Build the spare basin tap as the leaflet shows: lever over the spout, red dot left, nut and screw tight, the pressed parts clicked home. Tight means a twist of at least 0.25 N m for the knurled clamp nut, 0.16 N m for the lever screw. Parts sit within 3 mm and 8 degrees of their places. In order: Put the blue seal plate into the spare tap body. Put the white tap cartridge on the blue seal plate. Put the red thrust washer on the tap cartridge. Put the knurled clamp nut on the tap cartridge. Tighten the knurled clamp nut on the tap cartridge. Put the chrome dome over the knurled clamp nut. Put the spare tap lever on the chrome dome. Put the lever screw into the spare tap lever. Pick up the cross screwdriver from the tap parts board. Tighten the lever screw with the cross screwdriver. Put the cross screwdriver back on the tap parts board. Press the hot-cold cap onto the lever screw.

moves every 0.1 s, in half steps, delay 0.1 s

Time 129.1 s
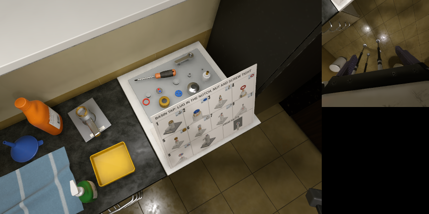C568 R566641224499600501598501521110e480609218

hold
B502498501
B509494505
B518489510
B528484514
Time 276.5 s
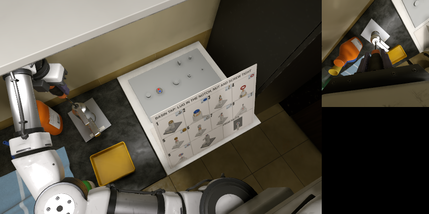C568 R414653322498600500597502478032e446621242

R500506500503616500500e498504496
R502506501503616500500e503494490
R500506500504616501500e499498494
R500508500503616500500
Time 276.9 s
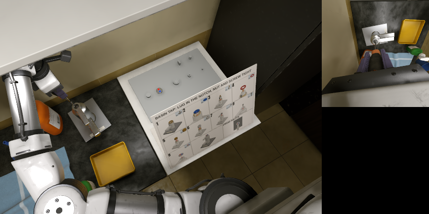C568 R414653322499600501547501412032e446620241

R500508500503616500500e496516499
R500508500503616500500e501496496
R500508500503610500500e503492492
R500508500503584500500e500500497
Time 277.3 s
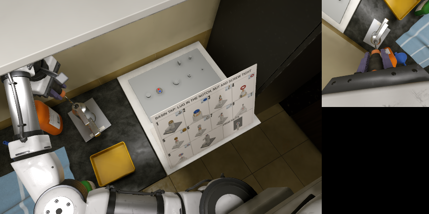C568 R414653322500600501466501406032e446621241

R500508500503556500500e498506496
R499508502501542498500
R499508502500538500500
R499508502500538500500
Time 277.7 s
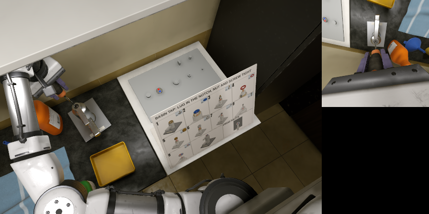C568 R414653322500600501435501424032e446621241

R500508500501536498500
R500508500501522498500
R500508500500508500500
hold
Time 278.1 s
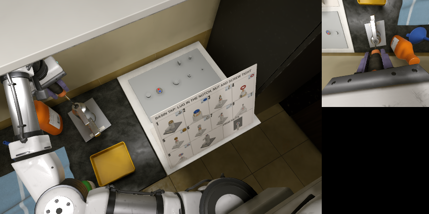C568 R414653322500600501423501436032e446623241

hold
R499500502501494498500
R499492502500484497500e504488501
R502488501498462499500
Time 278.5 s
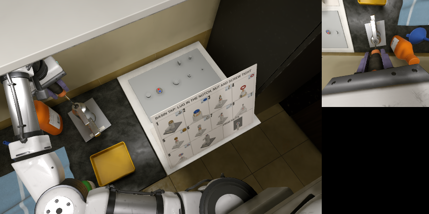C568 R414653322501600501426502432032e446622242

R502488501499436502500
R502492501499410502500e504486495
R500498500498392499500e505484494
R500500500497384498500e507482498
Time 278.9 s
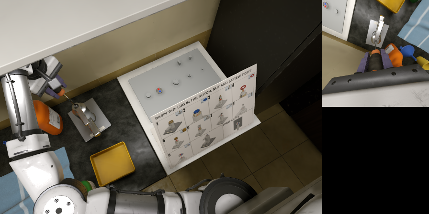C568 R414651322500600502480502402032e447619241

R500500503496382499500
R500498503497382500500e507478500
R500498503497382500500
R500498500497382500500e507480500
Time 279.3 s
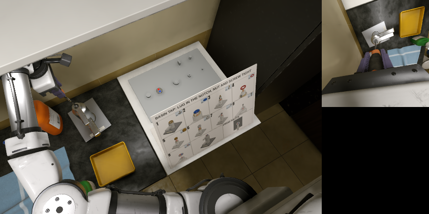C568 R414651322499600501563502423032e449615241

R499500502498382499500
R499500502498380499500e509476504
R499500502497380498500
R500498500496382499500e511478506
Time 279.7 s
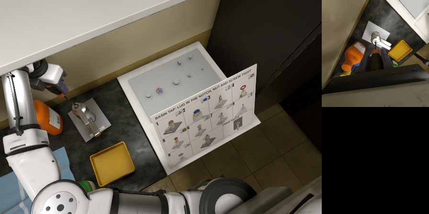C568 R414651322499600500600501501032e450610242

R500500500497382500500e504490505
R498500499497382500500
R498502499498382499500
R500500500498382499500
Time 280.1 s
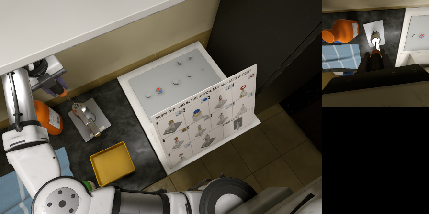C568 R413651322499600499563502578032e451609242

R501498498497382498500e498504503
R500498497497382498500
R498500499497380500500
R498500499497380500500e500502497
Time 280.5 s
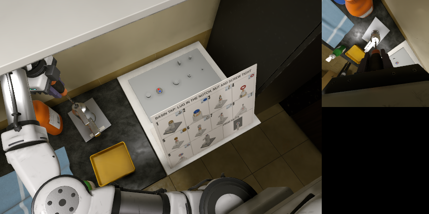C568 R413651322501600499480502598032e451608243

R501500498498390499500
R501500498498432499500
R500498500500474500500
hold
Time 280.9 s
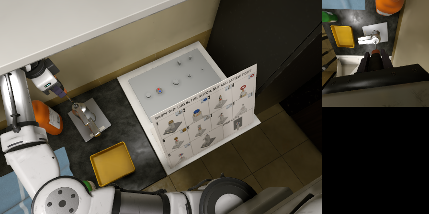C568 R413651322501600499433501574032e451608242

hold
R500502500
R498504499
R498506499
R501508498498500499500
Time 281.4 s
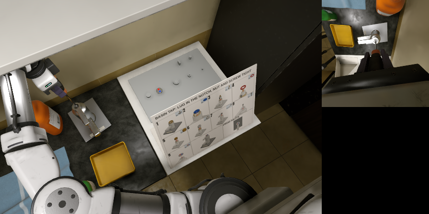C568 R413652322501600500433501574032e451609242

R501510498
R500508500
R500506500
hold
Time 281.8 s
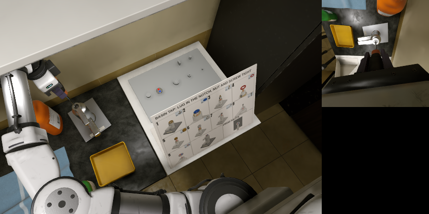C568 R413653321501600499433502574032e451609242

hold
R500506503502548501500e497506500
R500506503502596501500
R499506502503614500500e492520501
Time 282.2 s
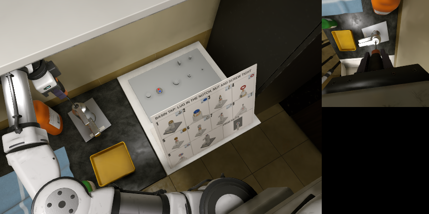C568 R413653322500600498461502592032e450611242

R499506502503616500500
R499506502503616500500e492520497
R499506502503616500500
R499506502503616500500e493518500
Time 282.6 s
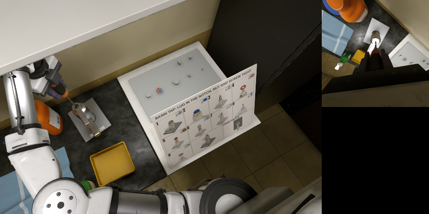C568 R413653322500600498544502590032e448615243

R500506500504616501500
R500506500504616501500e494516495
R499506502504616501500
R499506502502616501500e495516496
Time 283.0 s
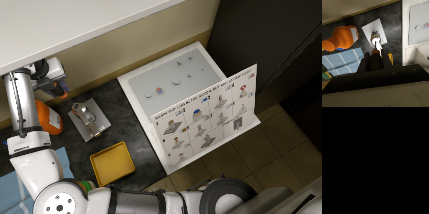C568 R414653322499600499597501525032e447618242

R500506500503616502500
R500506500504616501500e495516494
R498506499503616500500
R500508500503616500500e495516496
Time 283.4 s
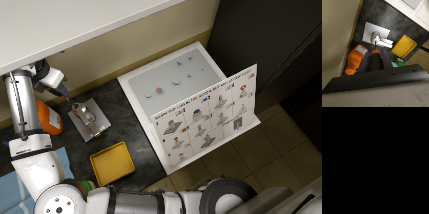C568 R414653322499600500582501443032e446621242

R500506500504616501500e499502492
R500506500504618501500e502492491
R500508500503618500500
R500508500502616501500e497512500
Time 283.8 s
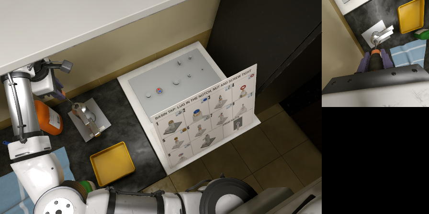C568 R414653322499600502510502401032e446621241

R500508500503616500500e499504502
R498508499503616500500e502492497
R498506499503608500500e500496500
R500500500500564500500
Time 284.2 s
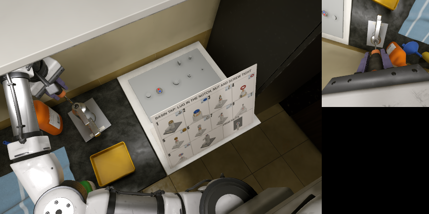C568 R414653321501600502433502426032e446621240

R500494500500512500500
R500488500498466499500
R502486501498436499500e506484502
R500492503497410500500e508482496
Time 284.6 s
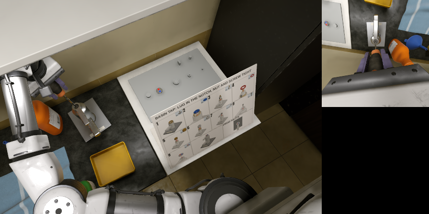C568 R414651322501600502446502416032e447619241

R500498503497392500500e506482495
R500500503498384499500
R502500501498382499500e506480499
R500500500497382500500
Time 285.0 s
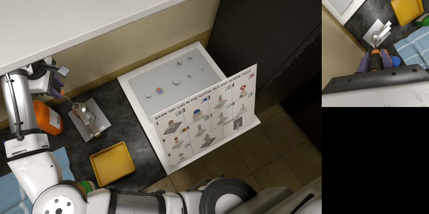C568 R414652322500600502527502404032e448616240

R499498502496382499500
R499500502497380498500
R500500503497380500500e506484505
R499500502497382500500
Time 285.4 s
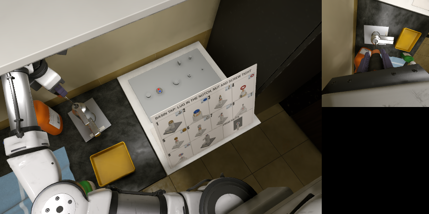C568 R414652322498600500592502461032e449613241

R500498500498382499500e509478504
R500500500498382499500
R497498500497382500500
R497498500496382499500
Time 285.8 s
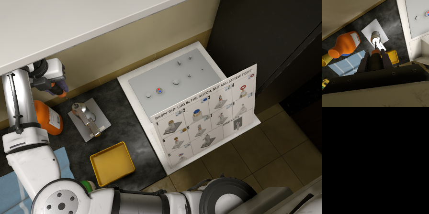C568 R413651322498600499589502546032e451609242

R498500499497382498500
R501500498498382499500
R501500498497380500500
R500500497497380500500e496508499
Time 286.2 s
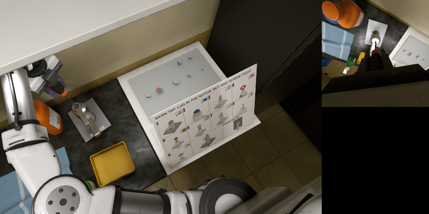C568 R413651322500600498520502598032e452607243

R498498499498382499500
R498500499498382499500
R501500498498390499500e497506498
R501500498498430499500
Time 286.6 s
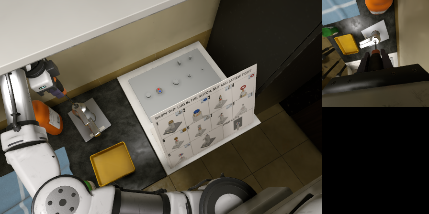C568 R413651322501600499439501579032e451609242

hold
R500498500500496500500
hold
hold
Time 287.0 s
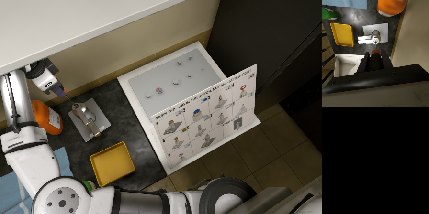C568 R413651322501600499430502572032e451609242

R500502500
R500506500
R500508500
R500508500
R500508500
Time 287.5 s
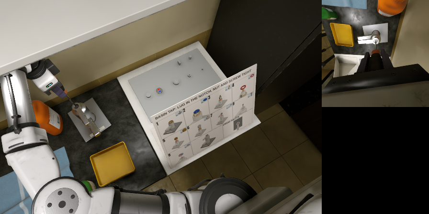C568 R413653322502600499430502572032e451610242

R500508500500498500500
R500506500
hold
hold
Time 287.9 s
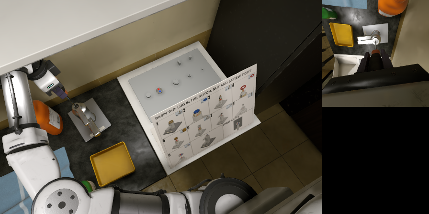C568 R413653321501600499430501571032e450610242

R499506502500548500500
R499506502502596501500
R499506502503616500500e492520501
R499506502504616501500
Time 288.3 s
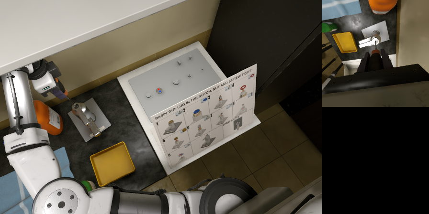C568 R413653322501600498468502595032e449613242

R499506502504616501500e491520498
R499506502504618501500e494514498
R499508502502618501500
R499508502503618502500
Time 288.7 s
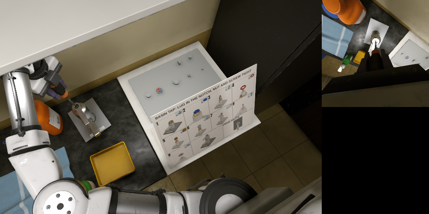C568 R413653322500600499551501586032e448617242

R499508502504616501500e494518495
R499508502504616501500e495512494
R500508500503618502500e495514494
R500508500503618502500e494518495
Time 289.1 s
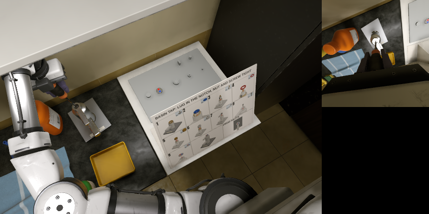C568 R414653322499600499599501517032e447620242

R498508499504616501500e494518495
R498508499504616501500e495508496
R500508500504618501500e500496493
R500508500503618502500e499500494
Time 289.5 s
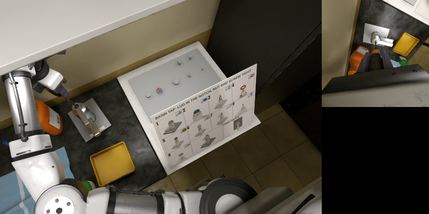C568 R414653322499600501577501436032e446621241

R500508500503618502500e496510499
R498508499502618501500e495514504
R499508502503618500500e500498500
R498508499503616500500e502492497
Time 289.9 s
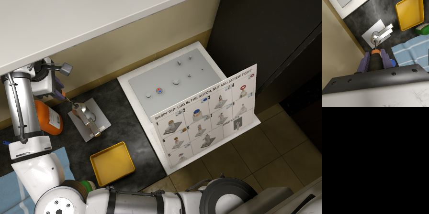C568 R414653322500600502500502400032e446621241

R498508499504616501500e498504499
R498506499502608501500e496512505
R500500500500564500500
R500494500500512500500
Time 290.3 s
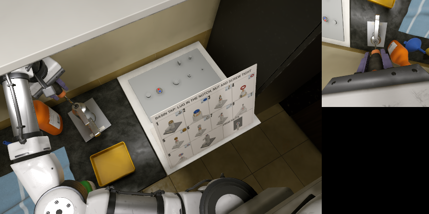C568 R414653321501600501429502429032e446622241

R500490500500468500500
R500488500498436499500e504484501
R502492501497410500500e506480499
R502496501497392500500e505482496
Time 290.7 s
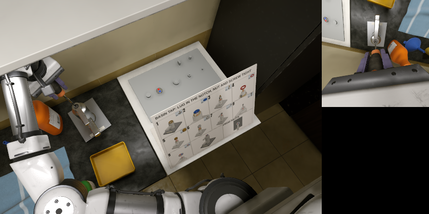C568 R414652321501600502454502411032e447619241

R502500501498384499500
R500500503498382499500e506482499
R500500503496382499500
R500498503496382499500
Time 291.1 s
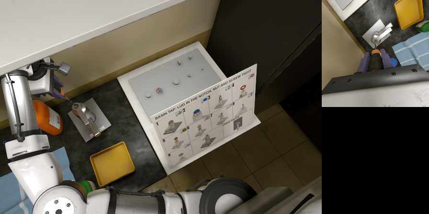C568 R414652322499600501538502407032e448616241

R499498502498382499500
R499500502498380499500e504488501
R499500502496380499500
R499500502496382499500e509478504
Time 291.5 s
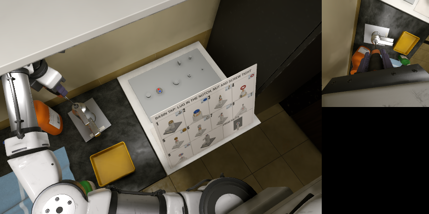C568 R414652322499600500596502471032e449614242

R500500500497382500500
R498498499497382500500e510478503
R498498499498382499500
R500500500498382499500
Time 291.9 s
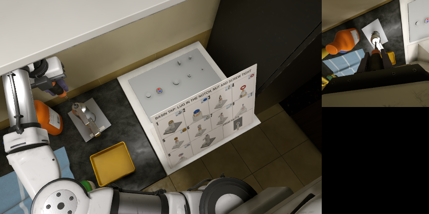C568 R413651322499600499583502556032e451609242

R498500499498382499500
R498500499497382498500
R500500497497380498500
R501500498497380500500e498502499
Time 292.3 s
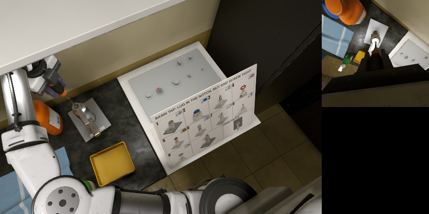C568 R413652322501600498509501600032e451608243

R501498498497382500500e494512498
R501500498498390499500
R498500499498430499500
hold
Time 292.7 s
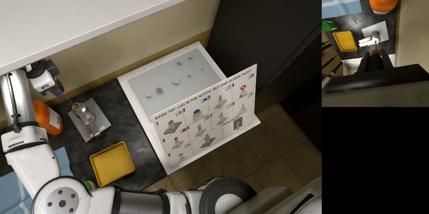C568 R413652322501600499433501575032e451609242

R502500501500496500500
hold
hold
R498500499
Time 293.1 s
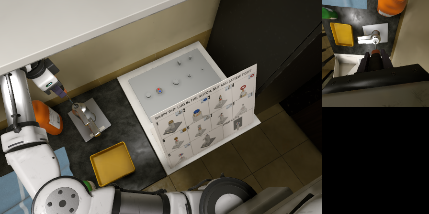C568 R413652322501600499430501571032e451609242

R498502499
R498506499
R500508500
R501508498
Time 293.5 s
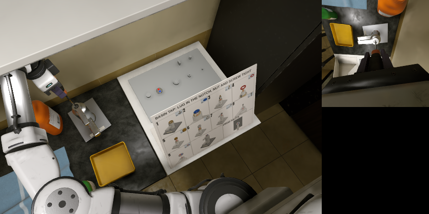C568 R413653321501600499430502571032e451610242

R501508498
R500506500
hold
hold
R499504502502548501500
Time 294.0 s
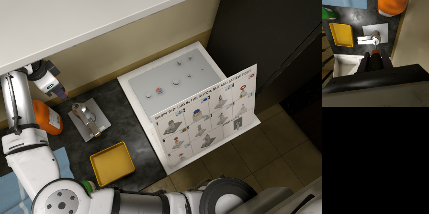C568 R413653321501600499430501571032e451610242

R499506502502596501500e493514502
R499506502502614501500
R499506502503616500500e493518500
R499506502503618500500
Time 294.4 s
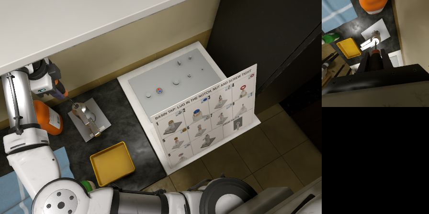C568 R413653322500600498489502599032e449613242

R499506502503612502500e493516500
R499506502502584501500
R497506500502556501500
R498506499502544501500
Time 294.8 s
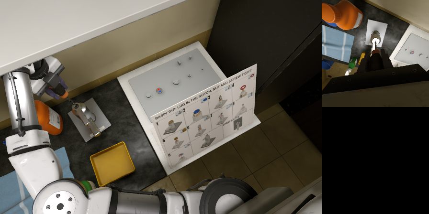C568 R413653322500600498556501583032e448616242

R498506499502540501500
R499506502502538501500e500502497
R499506502500544500500
R499506502502572501500
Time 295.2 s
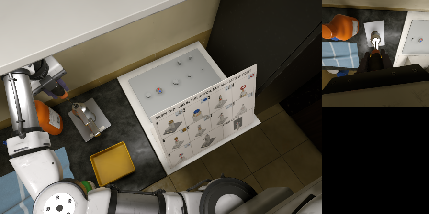C568 R413653322500600499578501563032e448617242

R500506500503600502500e494516495
R500506500503614502500
R500506500503616502500e494514498
R498506499502616501500
